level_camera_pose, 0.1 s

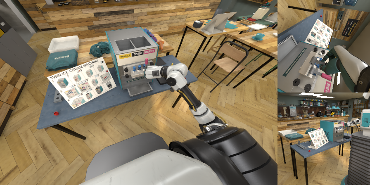R 61 424 485, -23 50 83, -96 3 -28, 1, tips 15 36 124, 16 57 125, 7 45 63, -10 43 56, -22 42 51. Base. Head -20 52. Camera 1450, 1 80 60, 100 -1 0
R515606371477550583404503472001t500500500i500500500m500500500r500500500l500500500 B500500500 E500500

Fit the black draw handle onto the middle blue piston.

R512605369470550581406500466000t501513496i502487495
